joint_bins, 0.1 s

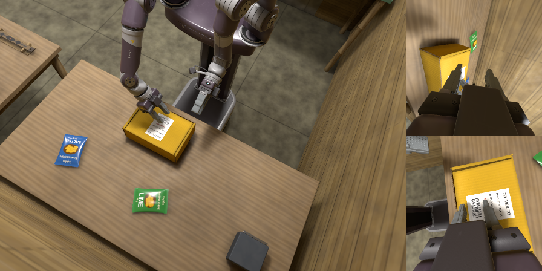R joints -9 48 27 75 -121 -41 48, 501 6 123, -1 57 -82, 100 1 0, 40. L joints -17 13 63 113 17 -73 93, 442 134 199, 90 1 -44, 44 0 90, 55. Torso joints 769. Base. Camera 912 326 1114, -39 -12 -91, -47 88 8

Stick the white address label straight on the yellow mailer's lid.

136 117 129 137 123 124 125 163 137 123 126 133 120 129 126 162 128 128 128 128
